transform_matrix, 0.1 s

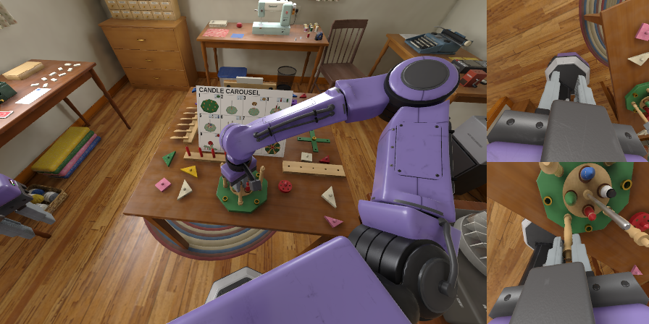R 395 -131 920, 0 0 -100, 28 -96 0, 16. L 402 329 1050, 0 0 -100, 50 -87 0, 27. Base. Camera 119 -29 1425, 56 -24 -79, -39 -92 0
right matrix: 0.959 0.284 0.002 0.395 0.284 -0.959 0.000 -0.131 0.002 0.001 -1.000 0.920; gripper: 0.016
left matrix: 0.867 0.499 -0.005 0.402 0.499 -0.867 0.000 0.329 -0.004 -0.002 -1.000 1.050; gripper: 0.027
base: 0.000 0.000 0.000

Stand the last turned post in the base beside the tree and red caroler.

right matrix: 0.959 0.284 0.003 0.395 0.284 -0.959 0.000 -0.131 0.003 0.001 -1.000 0.913; gripper: 0.009
left matrix: 0.867 0.499 -0.005 0.403 0.499 -0.867 0.001 0.329 -0.003 -0.003 -1.000 1.050
